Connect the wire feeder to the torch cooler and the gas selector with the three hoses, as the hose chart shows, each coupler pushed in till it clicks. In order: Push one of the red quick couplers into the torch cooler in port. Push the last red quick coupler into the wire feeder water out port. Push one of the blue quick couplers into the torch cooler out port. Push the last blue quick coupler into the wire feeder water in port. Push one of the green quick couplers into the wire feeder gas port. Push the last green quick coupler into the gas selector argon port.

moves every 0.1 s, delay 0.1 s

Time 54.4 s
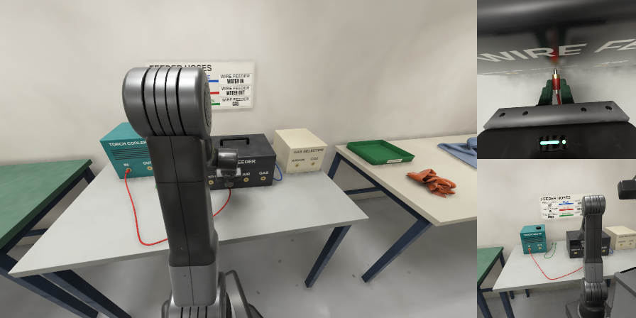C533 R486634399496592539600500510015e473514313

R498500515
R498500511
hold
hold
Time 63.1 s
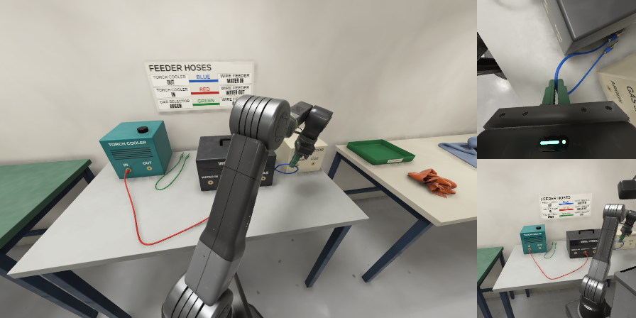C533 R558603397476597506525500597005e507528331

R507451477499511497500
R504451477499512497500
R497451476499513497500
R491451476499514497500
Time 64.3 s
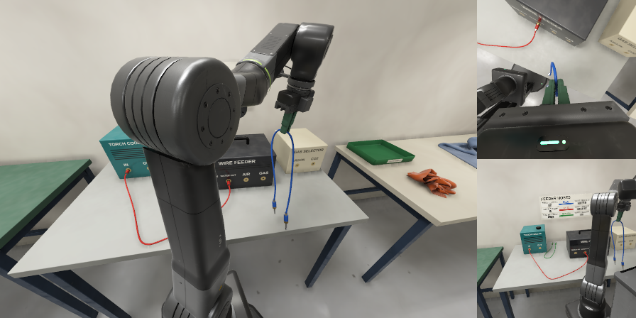C533 R532551372491599513581499559005e481511296

R446490493500516501500
R446492493500515501500
R446494494500514500500
R446495494499514500500
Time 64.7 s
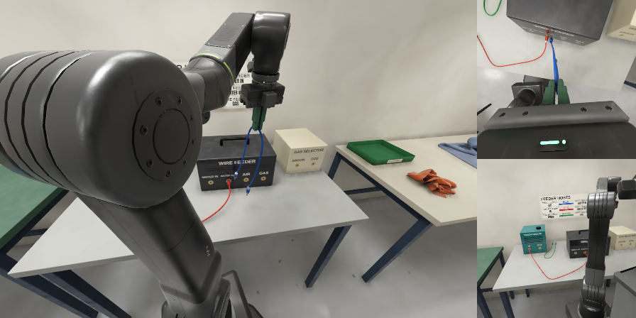C533 R509548369495599515593499537005e473510281

R445497495499512501500
R445499496500510501500
R445501497500508501500
R445503498500507501500
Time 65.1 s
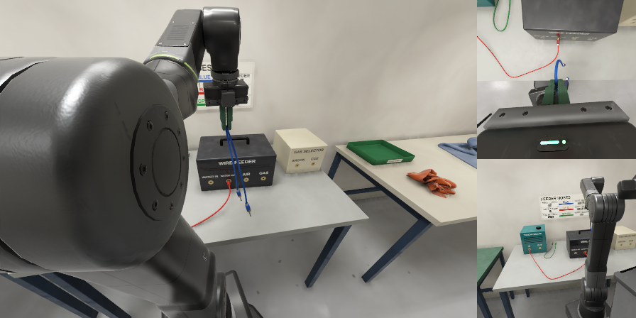C533 R485547368498599515598499520005e474511271

R445505499500505501500
R445507500
R445510501
R445513501500500501500
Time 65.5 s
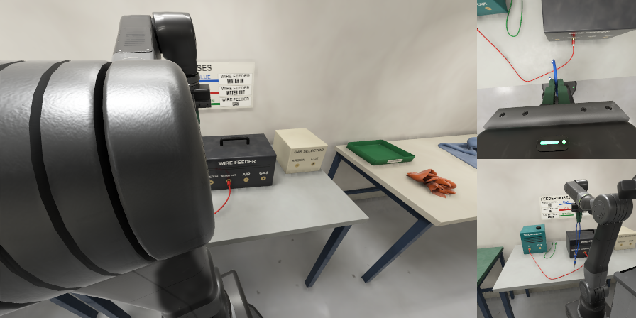C533 R461549367499599516599499514005e478511269

R446515502
R447517503
R448521503
R450525502
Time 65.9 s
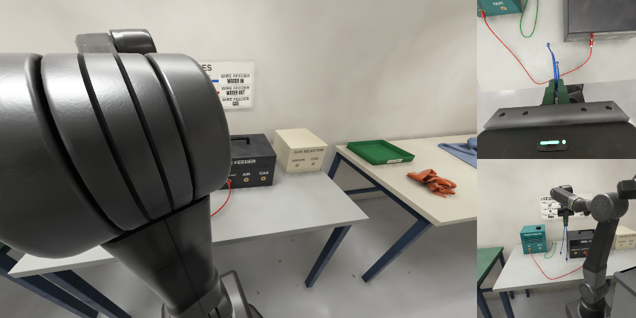C533 R438556368499599516599499514005e479511276

R452528502
R454530501501499501500
R456534500
R458536500501500501500
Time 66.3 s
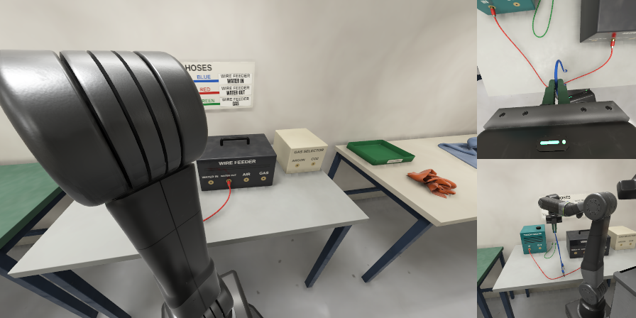C533 R417569369498599517599499514005e473510283

R460540500502500501500
R463542499
R466543498502499501500
R467544499503499501500
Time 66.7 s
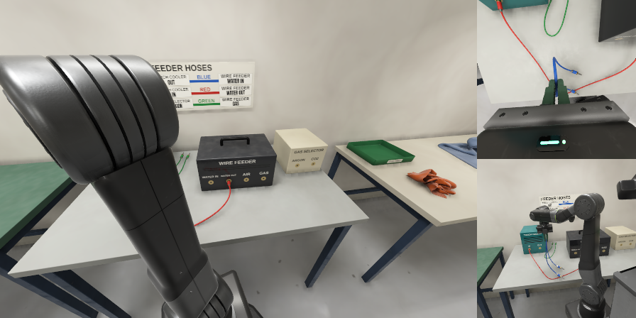C533 R401586368498598519599499514005e465511290

R469546498503500501500
R471548497503500501500
R472548497
R472548498502499501500
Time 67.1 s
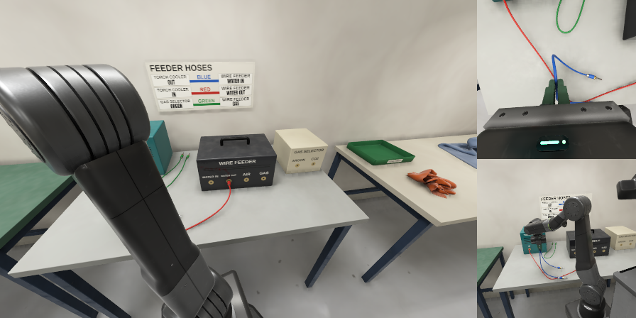C533 R387606367497597523599500514005e453513296

R473548498503499501500
R473547497
R473548496501500501500
R473547497501500501500
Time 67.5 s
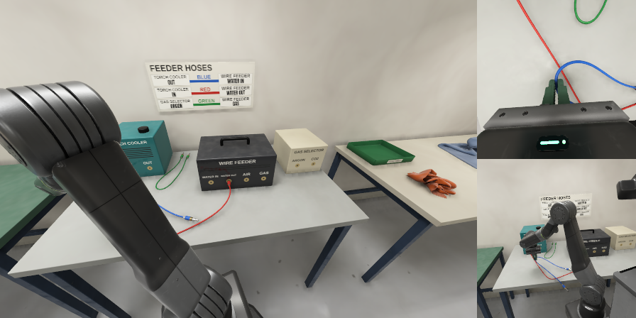C533 R375627366497596526599500514005e438518302

R476542497
R479535497
R486524498
R492515499
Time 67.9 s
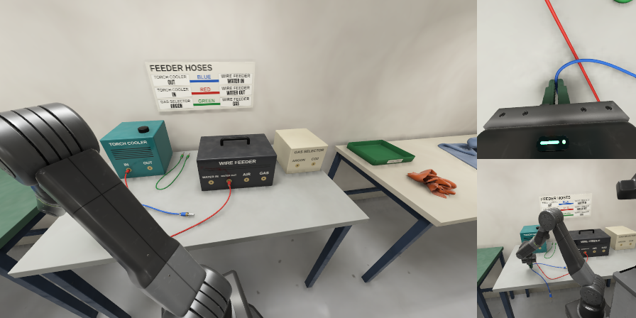C533 R364645365496596527599500514005e423527307

R497506499
R500501499501500500500
hold
hold
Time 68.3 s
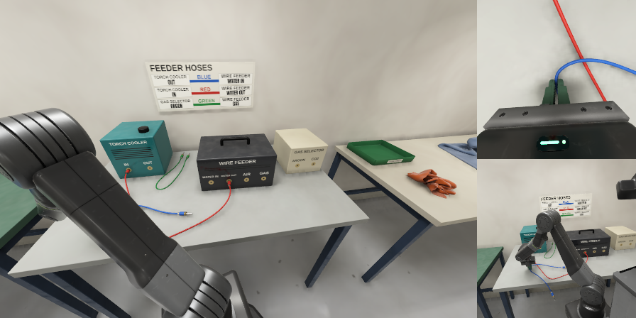C533 R363647365496596527599500514005e419529308

hold
hold
R502499500
R503498500
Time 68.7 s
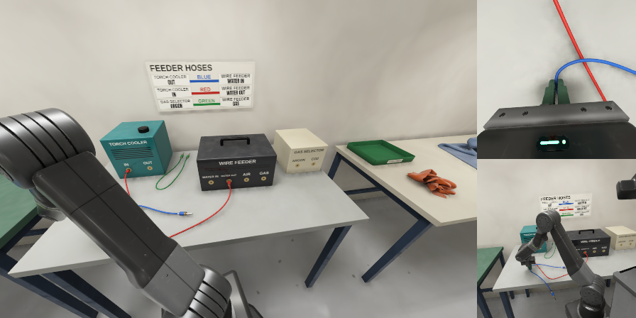C533 R363647365496596527599500514005e419529308

hold
hold
R501500500
hold
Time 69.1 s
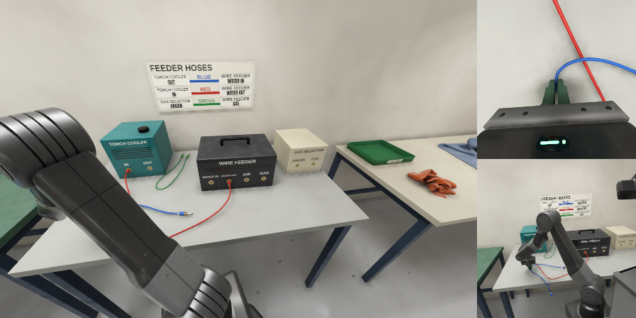C533 R363647365496596527599500514005e419529308

hold
hold
hold
hold
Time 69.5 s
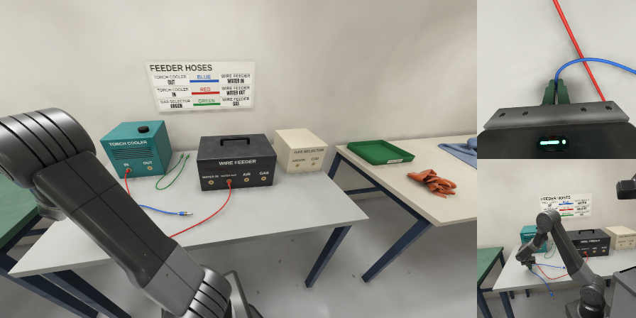C533 R363647365496596527599500514005e419529308

hold
hold
hold
hold
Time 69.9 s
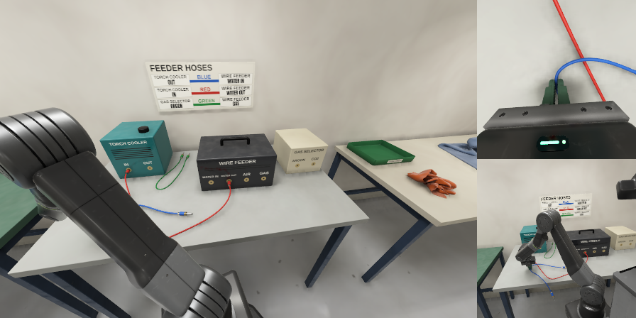C533 R363647365496596527599500514005e419529308

hold
hold
hold
hold
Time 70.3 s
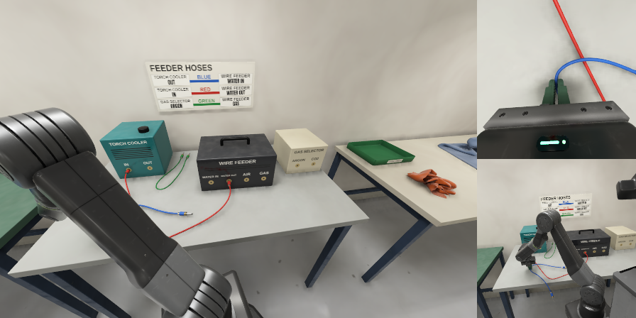C533 R363647365496596527599500514005e419529308

hold
hold
hold
hold
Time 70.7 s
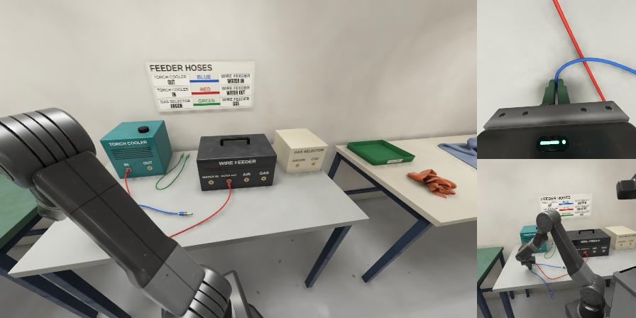C533 R363647365496596527599500514005e419529308

hold
hold
hold
R500494501500499500500
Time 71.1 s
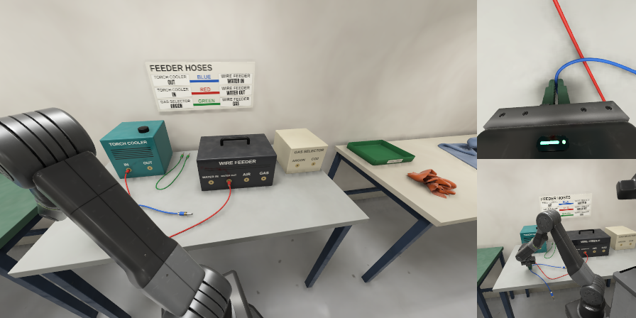C533 R363647365496596527599500514005e419529308

R498487503
R495477506500499500500
R491467509500498500500
R488459512500497500500
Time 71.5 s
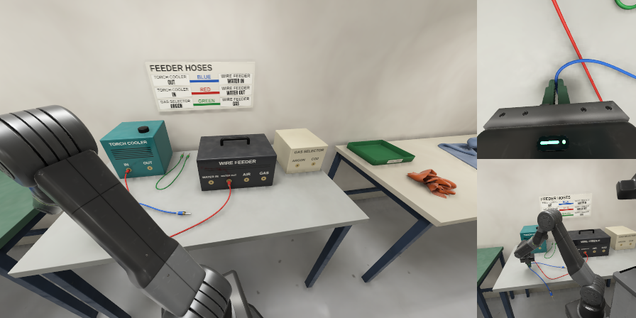C533 R361640367496596527599500516005e421528307

R485456514500497500500
R481457516500497500500
R478461519500497500500
R473472522
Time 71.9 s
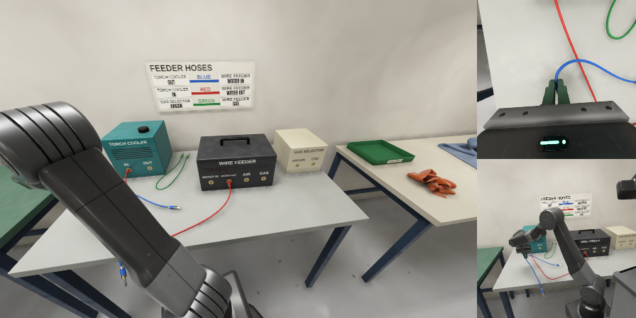C533 R353621374495596527598499520005e423526308

R468484524501498501500
R465502524501497501500
R465517523500497500500
R468529520500497500500
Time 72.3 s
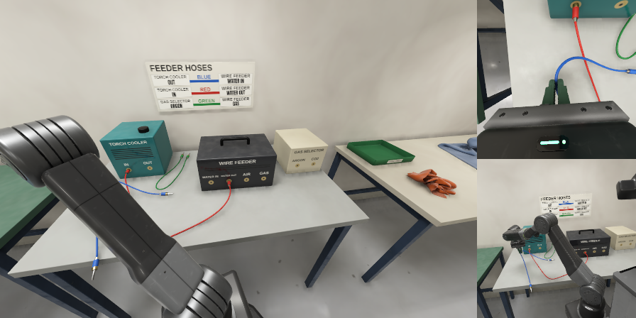C533 R339618384494596526597500524005e414534314

R471535517501497501500
R475537515501497501500
R476538514501497501500
R479536512500497501500
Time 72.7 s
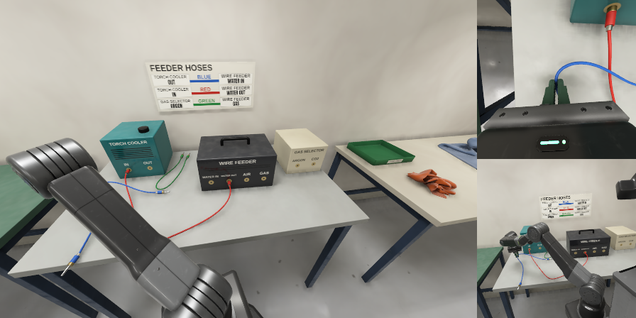C533 R326634392493596526596499528005e401549321

R483531510500497501500
R488521507
R493513504
R498505501
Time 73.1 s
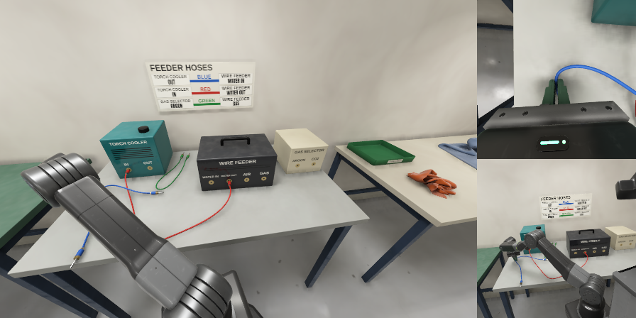C533 R319646396492596526595500531005e394561326

R500500500
R501498499500499500500
hold
hold
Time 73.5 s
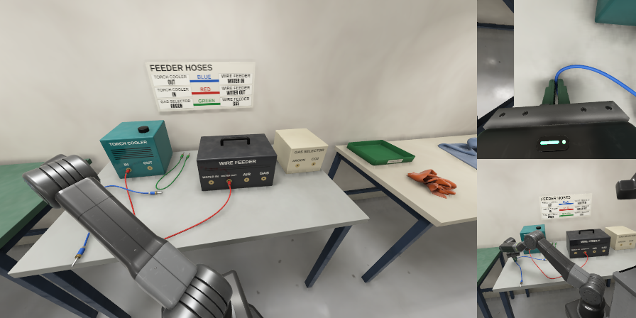C533 R319647396491596526595500531005e393562326

hold
hold
hold
hold
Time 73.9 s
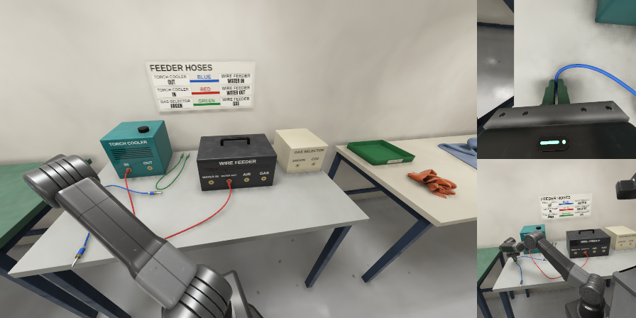C533 R319647396491596526595500531005e393562326

hold
hold
hold
hold
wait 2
